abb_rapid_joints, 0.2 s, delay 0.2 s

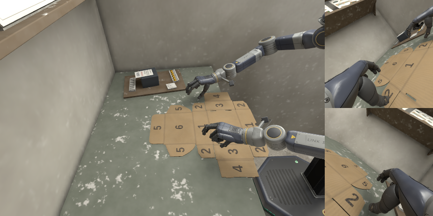R joints 52 63 -98 75 -20 -11 90, 687 -206 909, 60 20 -78, 75 20 63, 69, tips 15 4 125, 24 86 125, 6 89 125, -10 40 66, -21 39 60. L joints 50 78 -108 86 9 -11 72, 639 140 928, 46 -24 -85, -74 43 -52, 73, tips 15 -2 124, 24 -90 125, 6 -92 125, -10 -40 66, -21 -39 60. Torso joints 573. Base. Camera 793 697 1575, 7 -77 -64, -100 -2 -9
T_ROB_R: MoveAbsJ [52.5,63.4,-97.8,75.3,-20.3,-10.7,89.9], vmax, fine, tool0;
T_ROB_R: g_MoveTo 68.8;
T_ROB_R: Set_thumb [15.0,3.7,124.6];
T_ROB_R: Set_index [23.8,86.1,125.4];
T_ROB_R: Set_middle [6.1,88.8,125.4];
T_ROB_R: Set_ring [-9.7,40.2,66.1];
T_ROB_R: Set_little [-21.2,39.3,59.7];
T_ROB_L: MoveAbsJ [50.0,77.9,-107.5,85.7,9.3,-10.7,71.6], vmax, fine, tool0;
T_ROB_L: g_MoveTo 73.4;
T_ROB_L: Set_thumb [14.7,-2.3,124.2];
T_ROB_L: Set_index [23.8,-89.7,125.4];
T_ROB_L: Set_middle [5.8,-91.7,125.3];
T_ROB_L: Set_ring [-10.3,-40.1,65.9];
T_ROB_L: Set_little [-21.5,-38.7,59.7];
Set_torso [572.8];
Set_base [0.0,0.0,0.0];

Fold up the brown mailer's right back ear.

T_ROB_R: MoveAbsJ [53.7,55.8,-86.6,65.5,-26.9,17.6,82.7], vmax, fine, tool0;
T_ROB_R: g_MoveTo 52.1;
T_ROB_R: Set_thumb [15.7,17.9,123.6];
T_ROB_R: Set_index [23.4,79.6,125.4];
T_ROB_R: Set_middle [6.1,81.7,124.8];
T_ROB_R: Set_ring [-9.7,40.2,65.1];
T_ROB_R: Set_little [-21.1,39.3,58.6];
T_ROB_L: MoveAbsJ [47.9,86.4,-115.3,91.2,12.5,0.1,70.9], vmax, fine, tool0;
T_ROB_L: g_MoveTo 69.6;
T_ROB_L: Set_thumb [14.9,-4.3,124.4];
T_ROB_L: Set_index [23.6,-89.4,125.3];
T_ROB_L: Set_middle [5.8,-89.3,125.3];
T_ROB_L: Set_ring [-9.8,-40.1,66.2];
T_ROB_L: Set_little [-20.5,-38.7,59.7];
